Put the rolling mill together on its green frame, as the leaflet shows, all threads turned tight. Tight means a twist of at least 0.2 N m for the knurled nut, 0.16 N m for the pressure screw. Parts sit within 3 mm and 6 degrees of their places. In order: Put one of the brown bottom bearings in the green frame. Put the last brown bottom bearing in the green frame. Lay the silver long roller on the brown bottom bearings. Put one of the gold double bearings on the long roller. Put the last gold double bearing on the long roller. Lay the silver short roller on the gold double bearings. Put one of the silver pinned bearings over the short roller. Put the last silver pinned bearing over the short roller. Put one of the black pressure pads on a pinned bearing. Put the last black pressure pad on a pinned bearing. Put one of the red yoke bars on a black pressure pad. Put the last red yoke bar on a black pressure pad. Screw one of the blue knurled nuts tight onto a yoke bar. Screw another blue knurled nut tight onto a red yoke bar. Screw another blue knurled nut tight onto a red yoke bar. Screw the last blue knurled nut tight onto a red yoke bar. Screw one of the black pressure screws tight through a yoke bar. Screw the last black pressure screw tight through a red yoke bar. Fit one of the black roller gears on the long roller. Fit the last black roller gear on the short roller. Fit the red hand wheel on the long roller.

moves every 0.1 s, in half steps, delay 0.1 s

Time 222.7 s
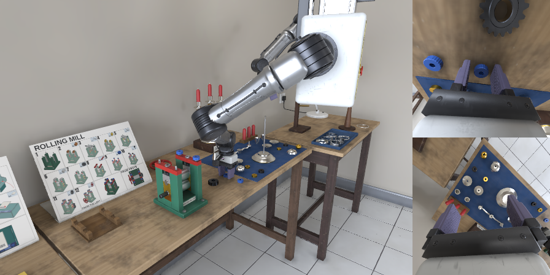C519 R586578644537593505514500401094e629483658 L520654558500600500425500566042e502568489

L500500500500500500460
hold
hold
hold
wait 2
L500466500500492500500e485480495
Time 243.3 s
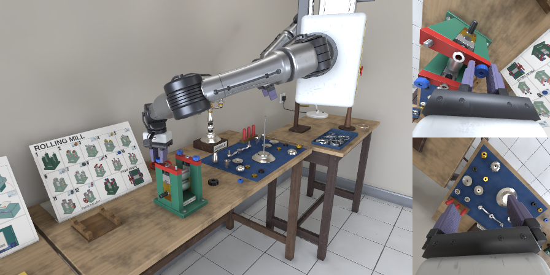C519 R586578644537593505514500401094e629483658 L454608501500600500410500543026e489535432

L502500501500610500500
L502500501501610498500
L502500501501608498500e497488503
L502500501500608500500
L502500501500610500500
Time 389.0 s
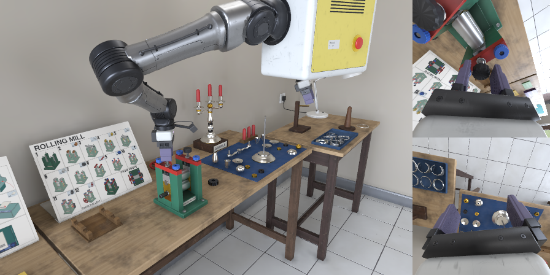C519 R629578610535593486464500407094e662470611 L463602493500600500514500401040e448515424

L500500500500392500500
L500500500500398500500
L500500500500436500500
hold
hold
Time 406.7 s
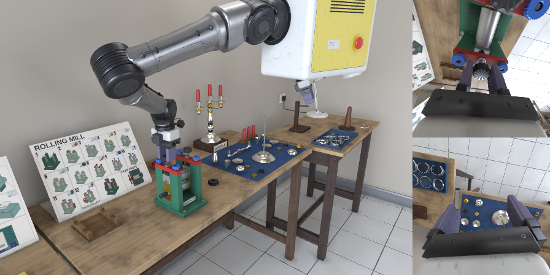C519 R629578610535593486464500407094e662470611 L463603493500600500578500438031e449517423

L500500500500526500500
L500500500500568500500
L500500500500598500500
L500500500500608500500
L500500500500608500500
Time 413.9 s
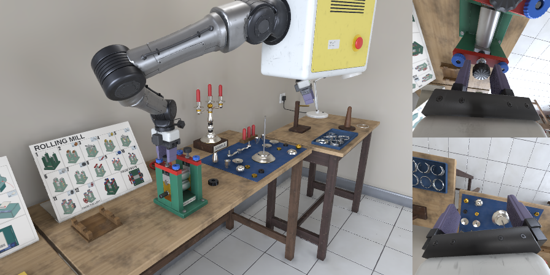C519 R629578610535593486464500407094e662470611 L463603493500600500578500437040e450518422

L500500500500500500460
Le497494503
hold
hold
hold
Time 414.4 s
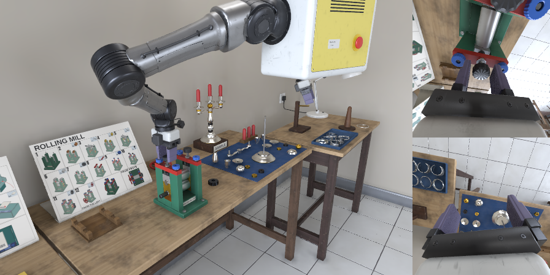C519 R629578610535593486464500407094e662470611 L463603493500600500578500438039e449517423

hold
hold
hold
L500500500500524500500
L500500500500568500500
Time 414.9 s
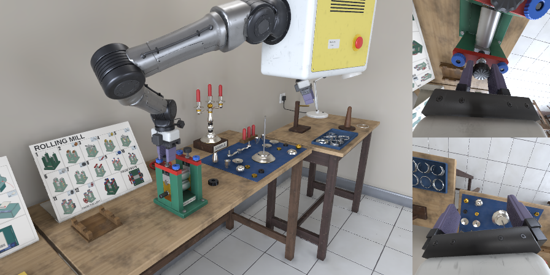C519 R629578610535593486464500407094e662470611 L463603493500600500577500436031e449517423

L500500500500598500500
L500500500500608500500
L500500500500608500500
L500500500500608500500
L500500500500608500500
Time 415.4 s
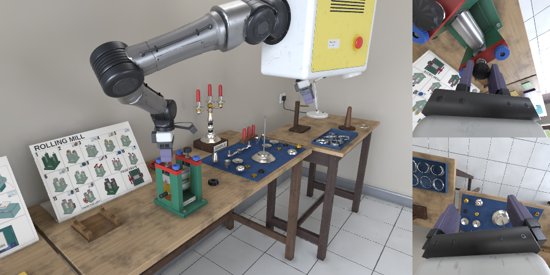C519 R629578610535593486464500407094e662470611 L463603493500600500495500400031e449516424

L500500500500608500500
L500500500500608500500
L500500500500608500500
L500500500500608500500
L500500500500608500500e493492508
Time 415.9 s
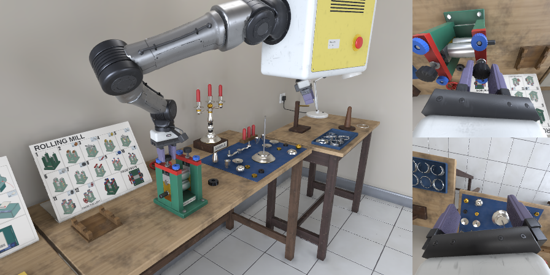C519 R629578610535593486464500407094e662470611 L463603493500600500412500452031e448515424

L500500500500610500500
L500500500500610500500
L500500500500612500500
L500500500500612500500
L500500500500588500500
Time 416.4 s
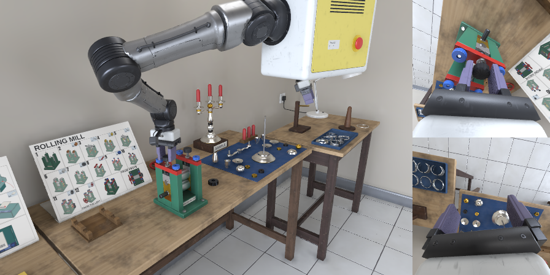C519 R629578610535593486464500407094e662470611 L463603493500600500413500550032e447514426

L500500500500544500500
hold
hold
L500500500500502500511
hold
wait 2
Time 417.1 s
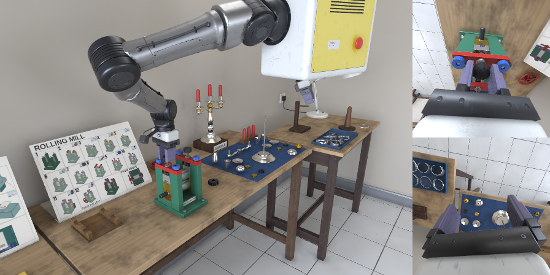C519 R629578610535593486464500407094e662470611 L463603493500600500430500572031e447513426

hold
hold
hold
hold
L500480500
L503460503
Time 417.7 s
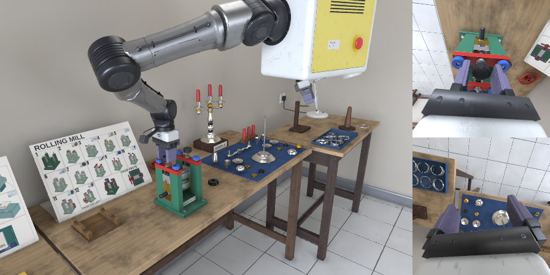C519 R629578610535593486464500407094e662470611 L463603493500600500431500572042e447513426

L515456519
L531464536
L550478557
L559490566e494548561
L561506569e497554572
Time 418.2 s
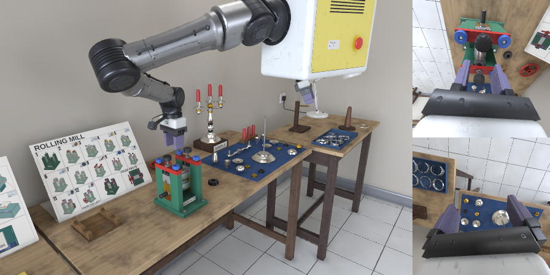C519 R629578610535593486464500407094e662470611 L469594500500600500431500572042e446514430

L552522557
L531532535
L511536512
L502532501
L501524498
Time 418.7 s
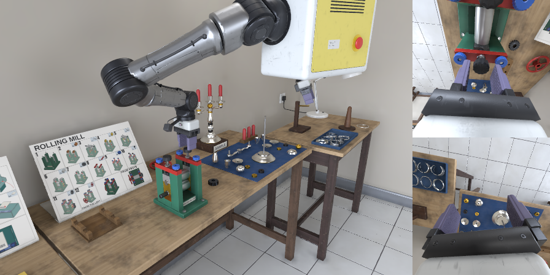C519 R629578610535593486464500407094e662470611 L480601513500600499431500572042e446526443

L500512500
L500506500
hold
L500500500
L500500500500500500460
L500500500500500500460
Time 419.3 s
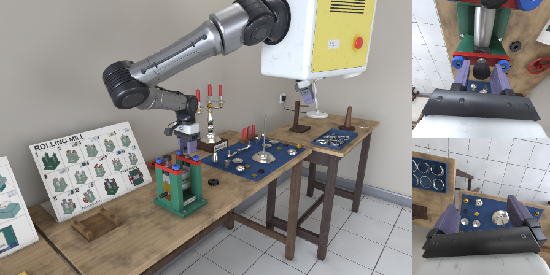C519 R629578610535593486464500407094e662470611 L480603513500600500431500572042e447528444

L500500500500500500460
L500500500500500500464
hold
hold
L500500500500508500500
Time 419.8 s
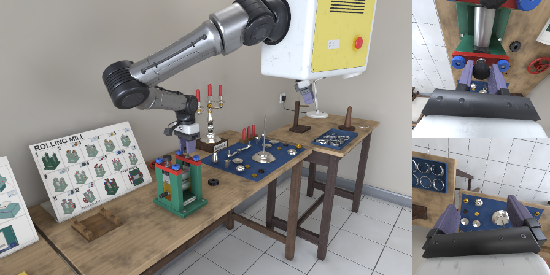C519 R629578610535593486464500407094e662470611 L480603513500600500431500572032e447528444

L500500500500540500500
L500500500500574500500
L500500500500592500500
L500500500500596500500
L500500500500596500500
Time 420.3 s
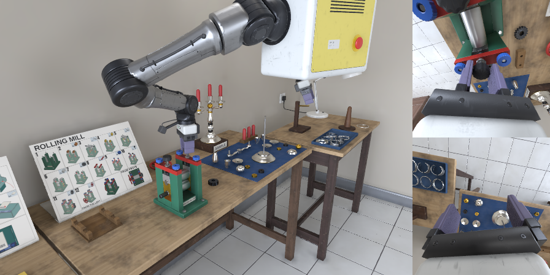C519 R629578610535593486464500407094e662470611 L480603513500600500469500595032e446527445

L500500500500588500500
L500500500500556500500
L500498500500522500500
hold
hold
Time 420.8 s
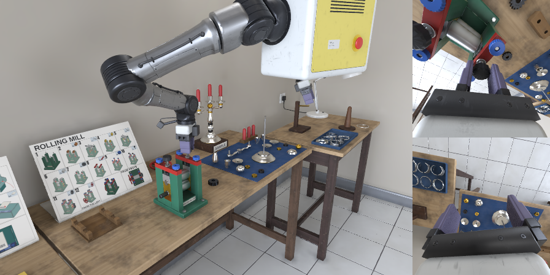C519 R629578610535593486464500407094e662470611 L480603513500600500527500596031e445525446

hold
hold
hold
hold
L502498499500502500511
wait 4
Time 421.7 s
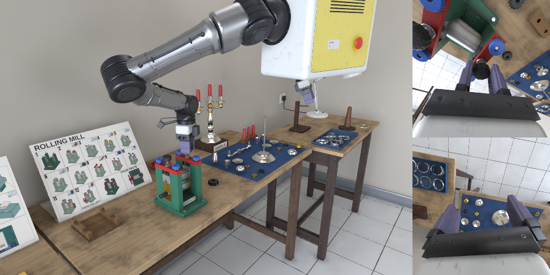C519 R629578610535593486464500407094e662470611 L480603513500600500528500596038e445525446

hold
L498500499
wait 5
L500502500
hold
hold
